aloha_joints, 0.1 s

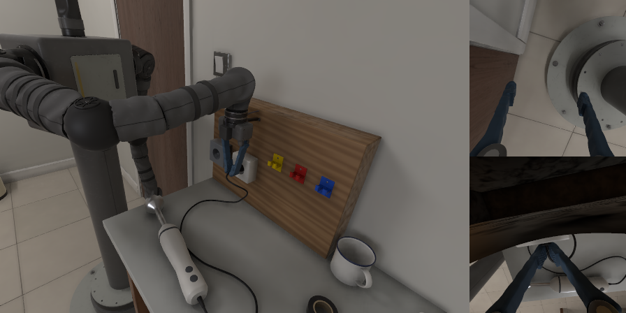R joints 82 11 -77 77 -142 123 138, 575 -2 975, 0 1 -100, 89 -45 -1, 5. L joints -17 5 -11 36 0 -13 0, 63 254 284, 12 0 -99, -32 -95 -4, 124. Camera 784 -581 1338, -30 84 -46, 93 36 7
[-0.300, 0.080, -0.199, 0.620, 0.000, -0.220, 0.000, 1.00, 1.435, 0.200, -1.338, 1.339, -2.483, 2.146, 2.405, 0.04]

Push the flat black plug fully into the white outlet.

[-0.298, 0.081, -0.204, 0.616, 0.004, -0.218, -0.001, 1.00, 1.429, 0.206, -1.326, 1.353, -2.486, 2.132, 2.417, 0.37]
